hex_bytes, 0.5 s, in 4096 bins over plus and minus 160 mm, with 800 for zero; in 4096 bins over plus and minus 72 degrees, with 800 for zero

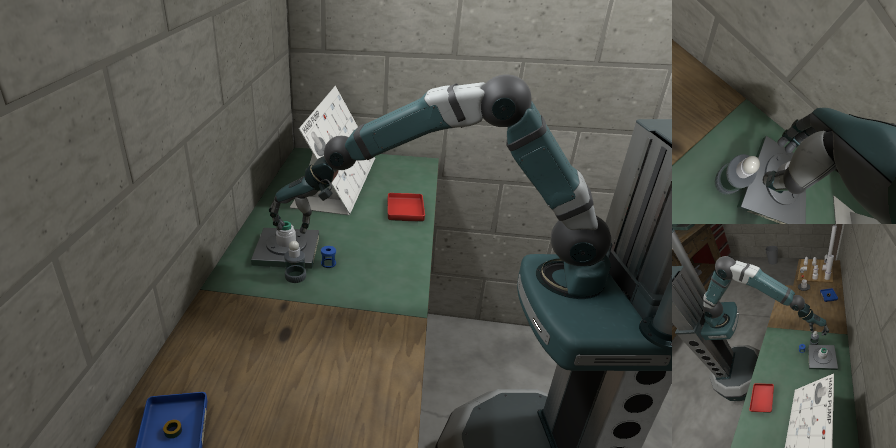R -111 675 1102, -4 100 1, -96 -4 28, 43, tips 15 18 124, 21 76 125, 4 76 126. Base. Camera 1572, 0 52 85, 100 0 0

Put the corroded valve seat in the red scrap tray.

465A3A8898087FE8A98A9800800800800800800800800800800800800
